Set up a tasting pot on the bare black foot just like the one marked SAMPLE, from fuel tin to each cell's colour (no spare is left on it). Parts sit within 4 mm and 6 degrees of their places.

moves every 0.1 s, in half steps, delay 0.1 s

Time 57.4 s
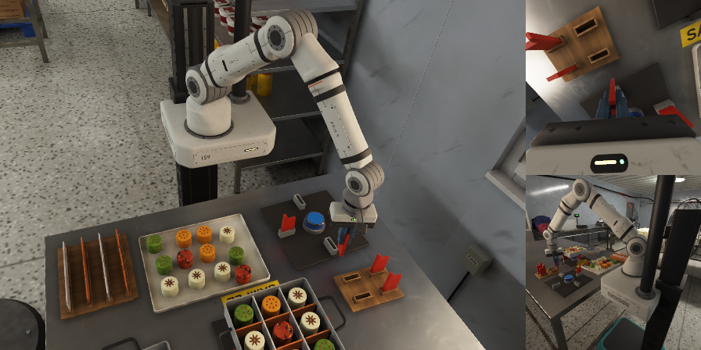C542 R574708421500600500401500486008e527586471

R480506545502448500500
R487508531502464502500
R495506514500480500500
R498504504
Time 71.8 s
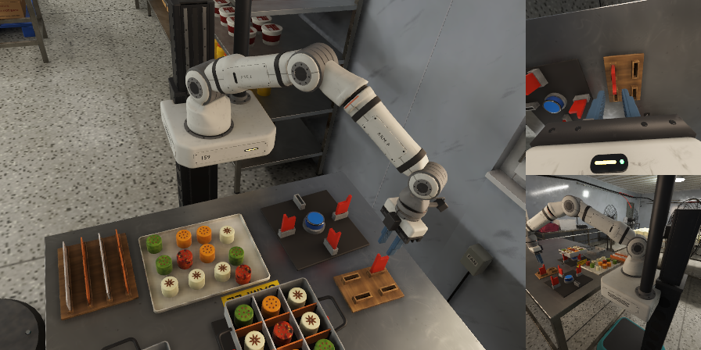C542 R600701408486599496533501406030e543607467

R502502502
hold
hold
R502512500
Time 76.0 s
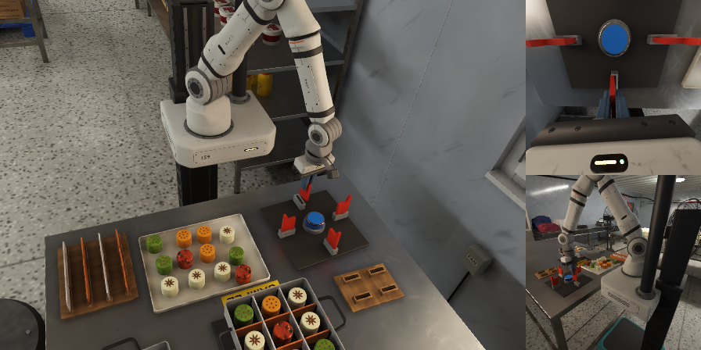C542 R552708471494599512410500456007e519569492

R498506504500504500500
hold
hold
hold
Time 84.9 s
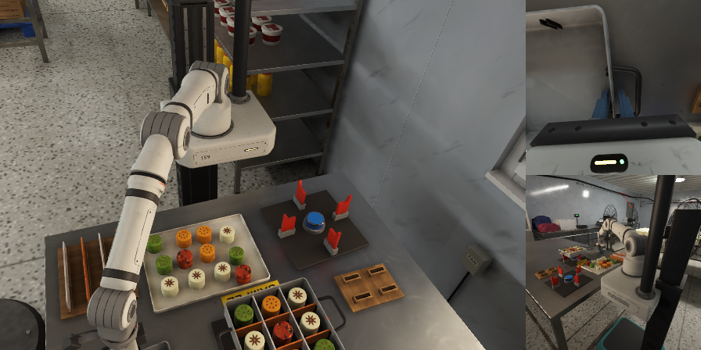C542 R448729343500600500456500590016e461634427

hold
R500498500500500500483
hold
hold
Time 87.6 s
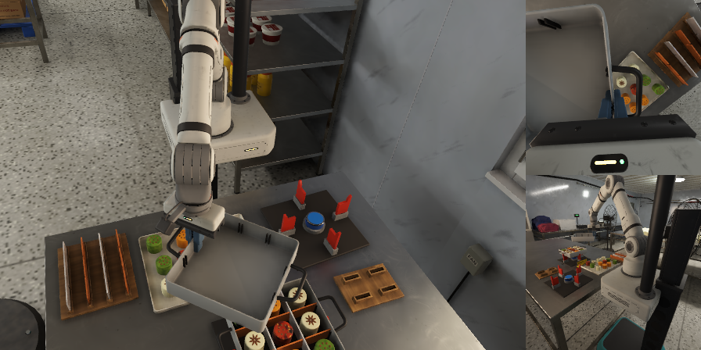C542 R486671385498600500406498533003e481569470

R584496599500470496500
R586498601500470494500
R586502601500470494500
R584508599500470494500
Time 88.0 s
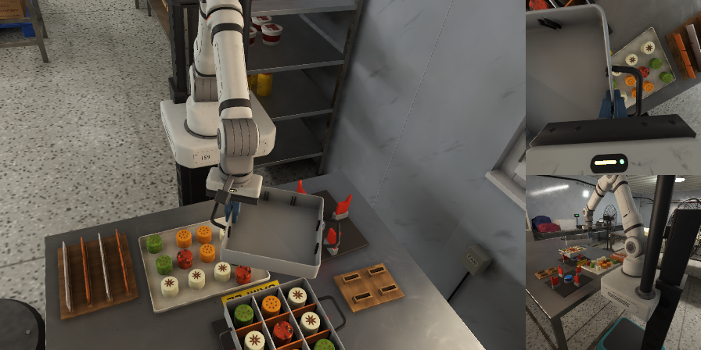C542 R504671406498600500401498510003e487562484

R584514599500470494500
R584522597500470494500
R580534595502470496500
R576548589502470496500
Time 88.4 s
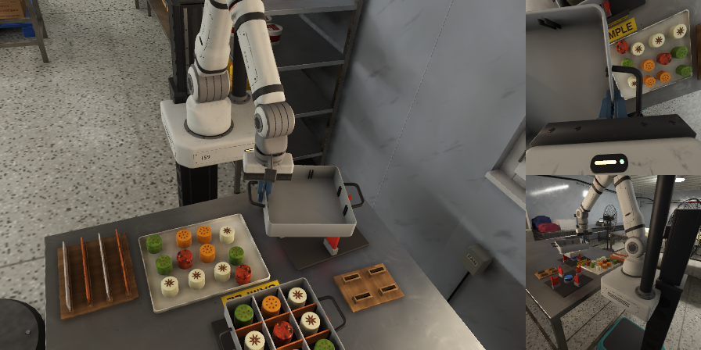C542 R522676426498600499401498486003e492559493

R567566577502470494500
R553578562502472494500
R534576541502478494500
R519564521502482494500
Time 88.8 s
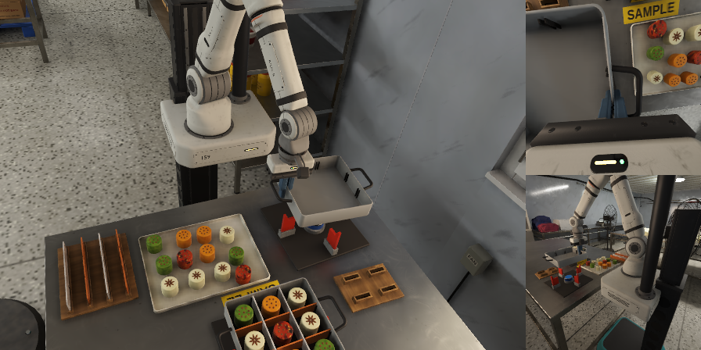C542 R535691441497600499406497465003e501562490

R506542510502488494500
R502524506502494496500
R500508504
hold
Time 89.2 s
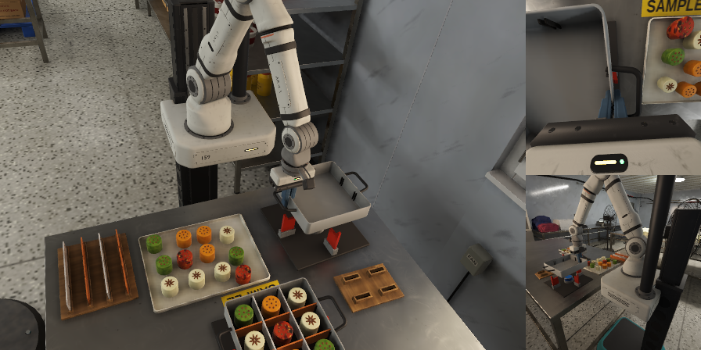C542 R536700443497600499409497458003e505565486

R500496502502500494500
hold
R502494500502500494500
R502494500
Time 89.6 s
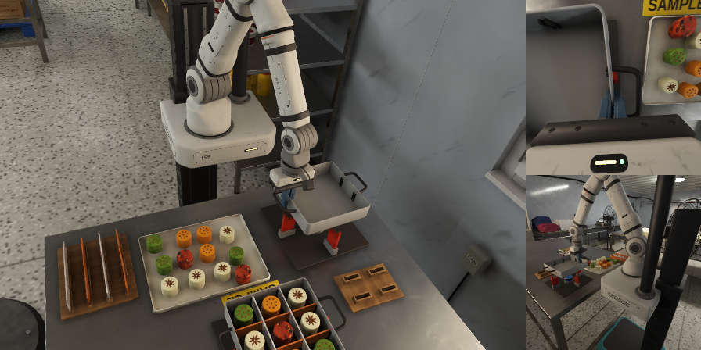C542 R536700443498600500409498458003e505565486

R500496502502500494500
R500496502502500494500
hold
hold
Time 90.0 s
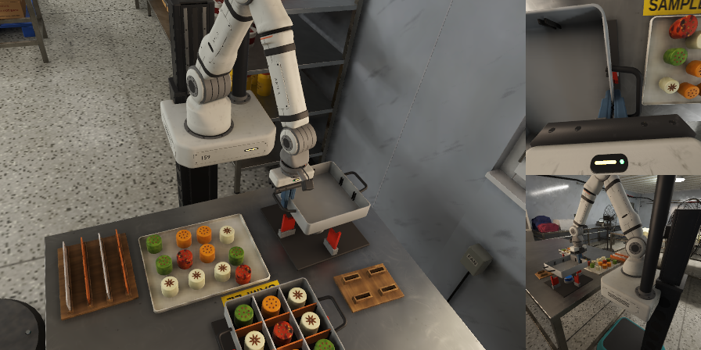C542 R536700443499600500409499458003e505565486

hold
hold
R502494502502500494500
hold
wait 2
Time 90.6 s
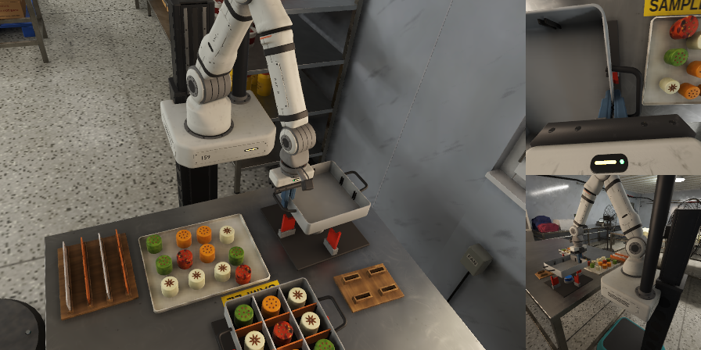C542 R536700443500600500409500458003e504565486

R504506502
R506518502
R506522502502502496500
R502518502
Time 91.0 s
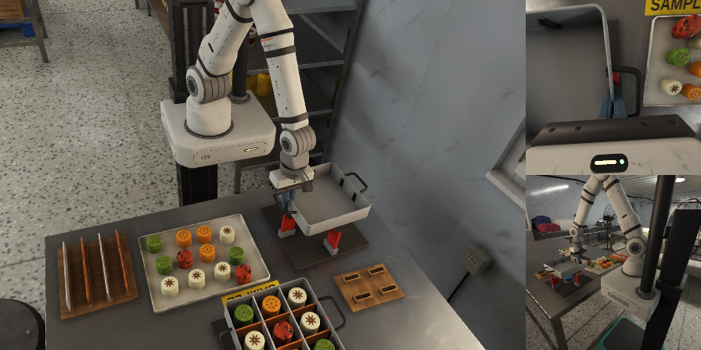C542 R537703443500600500409500458003e507567484

R500516502
R500516502
R502516502
R502514502
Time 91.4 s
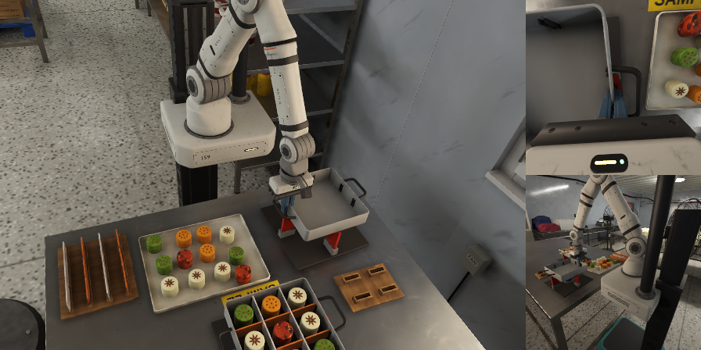C542 R537708443500600500409500459003e509569481

R500508502
hold
hold
hold
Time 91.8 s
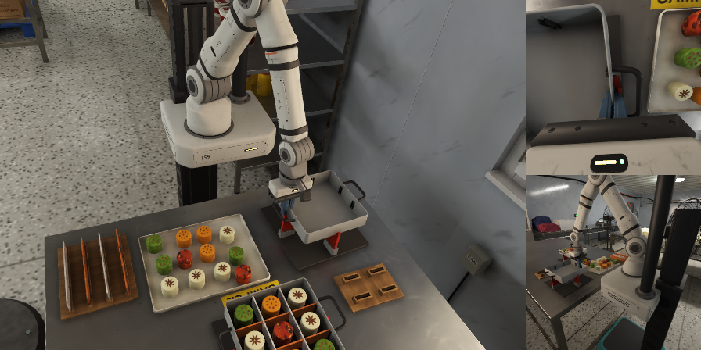C542 R537709443500600500409500459003e509570480

hold
R500502502500500500517
hold
hold
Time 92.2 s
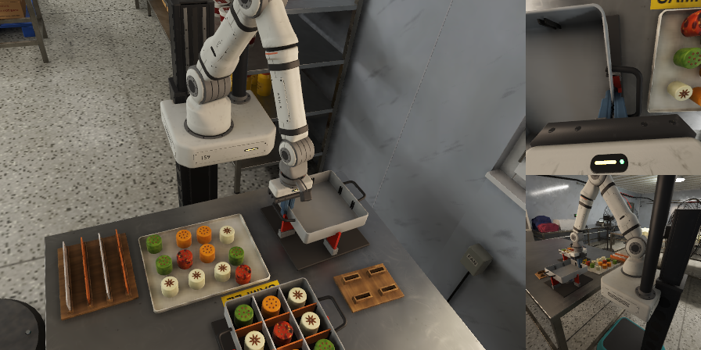C542 R537709443500600500409500459004e510570480

hold
hold
hold
hold
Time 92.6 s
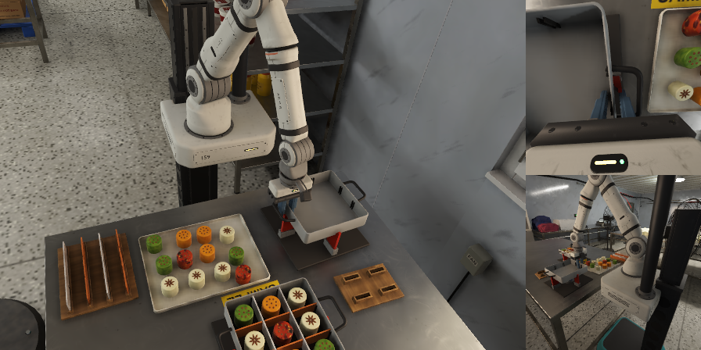C542 R537710443500600500409500459020e510570480

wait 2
R500496500
R500484500
R500466500
R500440500
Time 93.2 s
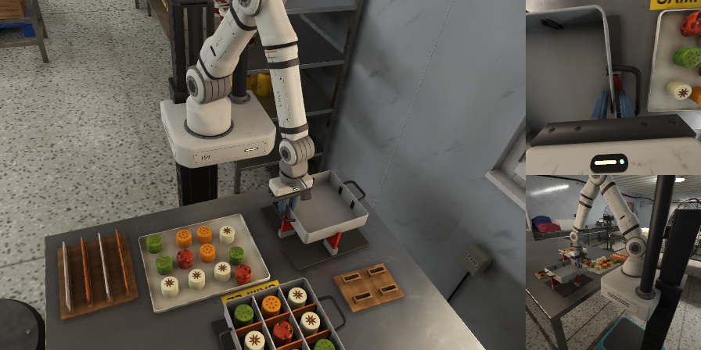C542 R537706443500600500409500459020e508568482

R498418500
R492396500500502500500
R482384501500504500500
R454388504500504500500
